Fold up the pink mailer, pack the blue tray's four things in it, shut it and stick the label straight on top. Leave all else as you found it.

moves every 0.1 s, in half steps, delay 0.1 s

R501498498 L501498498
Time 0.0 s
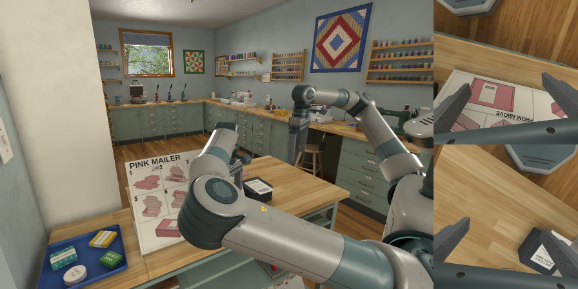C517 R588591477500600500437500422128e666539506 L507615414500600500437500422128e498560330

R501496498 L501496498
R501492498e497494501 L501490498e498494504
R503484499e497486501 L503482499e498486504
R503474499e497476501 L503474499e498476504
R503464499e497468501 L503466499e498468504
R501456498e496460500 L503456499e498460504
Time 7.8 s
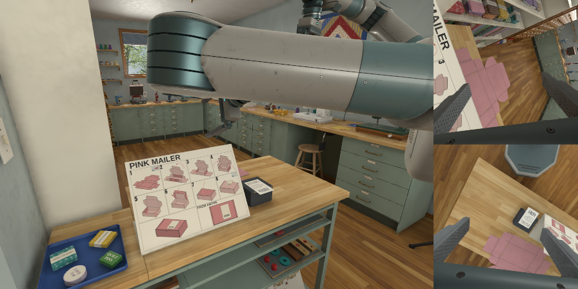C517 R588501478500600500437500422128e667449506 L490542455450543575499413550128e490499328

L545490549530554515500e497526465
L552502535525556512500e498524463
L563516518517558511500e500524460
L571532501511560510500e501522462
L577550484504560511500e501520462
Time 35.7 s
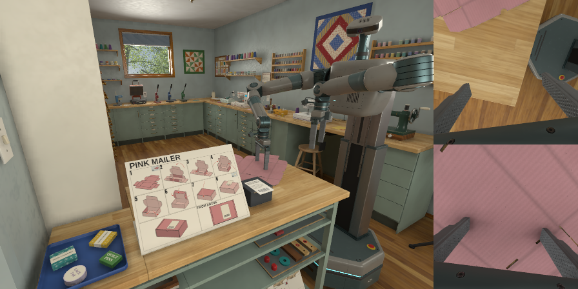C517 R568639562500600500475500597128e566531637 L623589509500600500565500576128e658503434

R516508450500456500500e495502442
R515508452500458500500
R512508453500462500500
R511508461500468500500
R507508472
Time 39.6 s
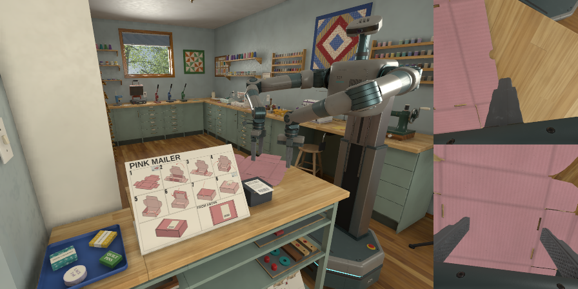C517 R560626563500600500546500589128e565525641 L595627523500600500589500454000e636525457

R504568500 L506576501
R504568500497498501500 L506570501499498502500
R504560500 L504554500
R502548501 L504530502
R503538499e503522486 L502514501
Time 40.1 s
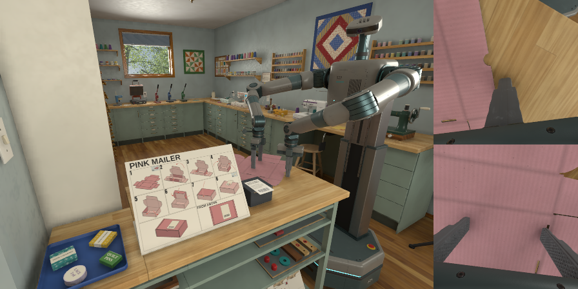C517 R560639563500600500545500589128e566533640 L596639523500600500589500455000e637534459

R502526501
hold
hold
L500504500501500498500
hold
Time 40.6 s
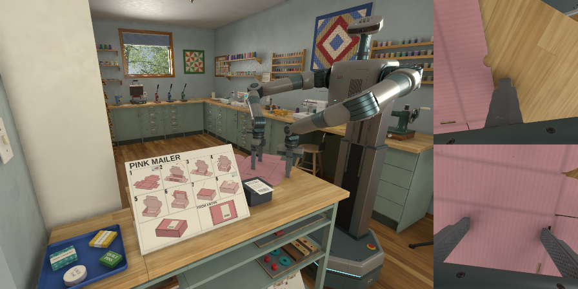C517 R560639563500600500545500589128e566533639 L596639523499600500589500455000e637534459

hold
hold
R502528501 L494500504
L486500506
R504528500 L479498510
R505528498 L479498510
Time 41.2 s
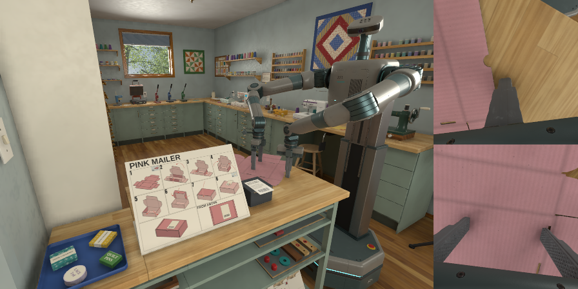C517 R560639563500600500545500589128e566533638 L595639524500600500589500455000e636534460

R508528497
R511528496
L494496504
L494494504
R511528496498500499500 L494490504
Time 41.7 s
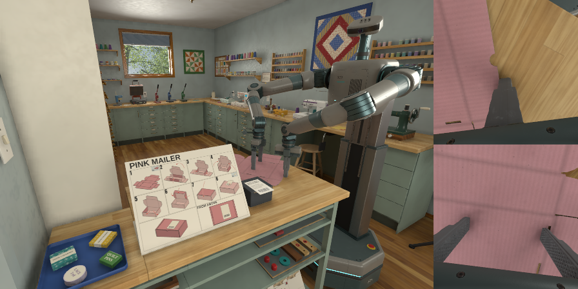C517 R560639563499600500545500589128e566533638 L594639524501600499589499455000e635535461

L492486503
L491480505
L489476504
L486472506506500501500
L485468508512500499500
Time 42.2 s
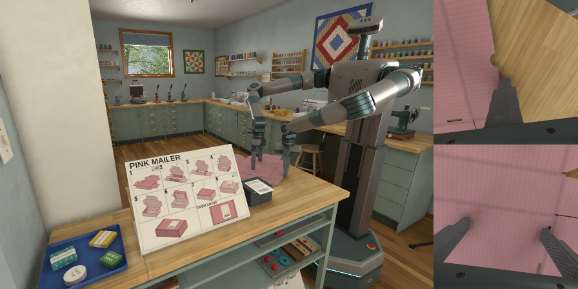C517 R560639563499600500545500589128e566533638 L593637525501600499589499455000e635533461

L479464510527500491500
L474460512542500483500
L467456517554500476500
L459456520559498476500
L450458524554498480500
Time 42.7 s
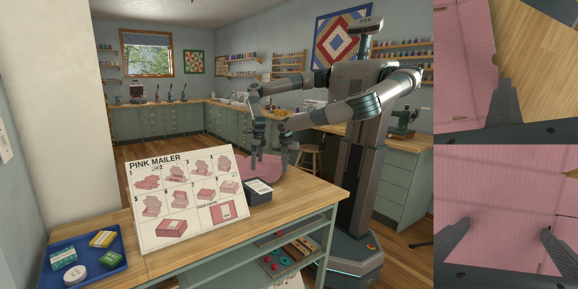C517 R560639563499600501545500589128e566533638 L591630526514597521589497454000e639536456

L444462528544498488500
L437470533527498495500
L434484534
L436498535
L439506533
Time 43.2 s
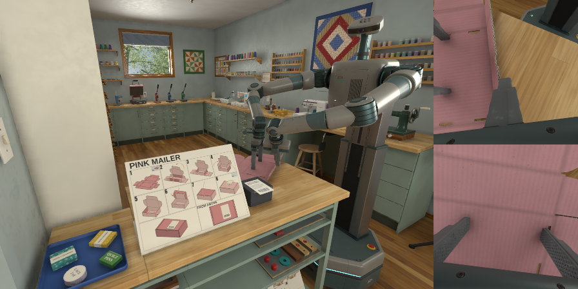C517 R560639563499600500545500589128e566533638 L581623531523588542589499455000e636540463

L443514530501500503500
L449524526
L458528522
L468526515
L479522512
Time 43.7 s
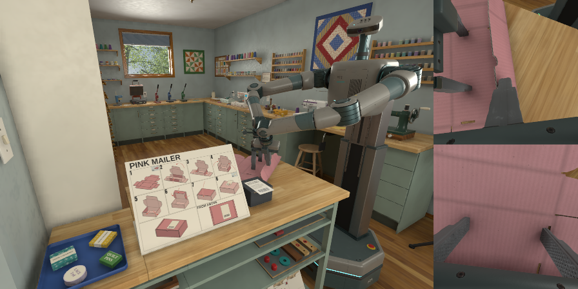C517 R560639563499600500545500589128e566533638 L570627536522588543589500454000e630543475

L486516506
hold
L492510503
hold
hold
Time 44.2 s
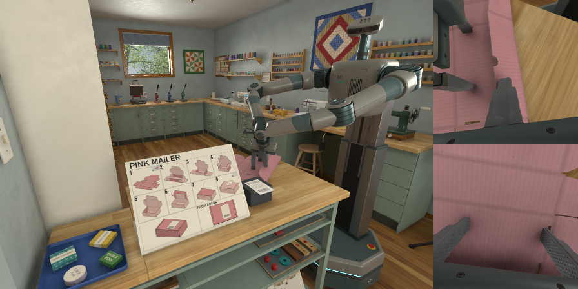C517 R560639563499600500545500589128e566533638 L569629537522588543589500454000e629544479

hold
hold
hold
hold
hold
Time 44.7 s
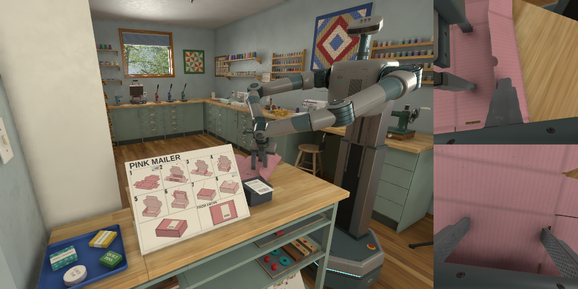C517 R560639563499600500545500589128e566533638 L568629537522588543589500454000e629544479

hold
hold
hold
hold
hold
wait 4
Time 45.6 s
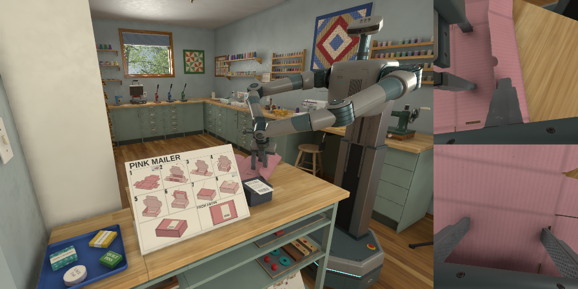C517 R560639563499600500545500589128e566533638 L568629537522588543589500454000e629544479

hold
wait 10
L501500498501498503540
L512492493501498503540
L528482485502500501540
L531466482503498504522
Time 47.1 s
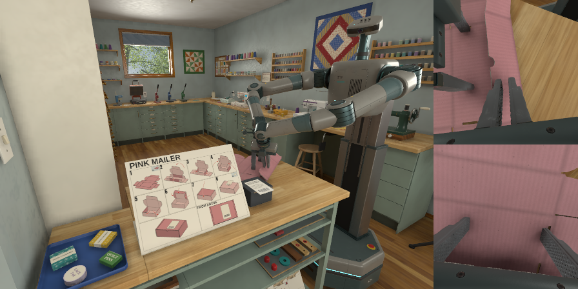C517 R560639563499600501545500589128e566533638 L572629536523588542589498455037e631544475

L545460476501500503500
L554454471
L554452473e530464430
L527462486
L497476501
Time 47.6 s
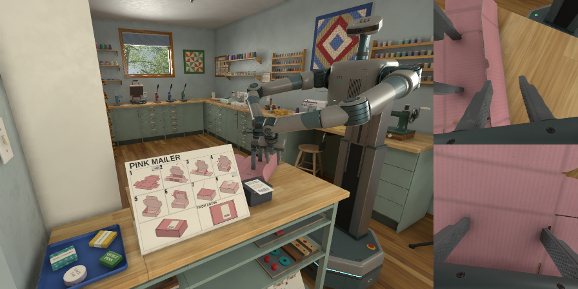C517 R560639563499600500545500589128e566533638 L579621532521588543589501455048e636538461

L479496512
L473514514
L479530510
L488542505
L496548500
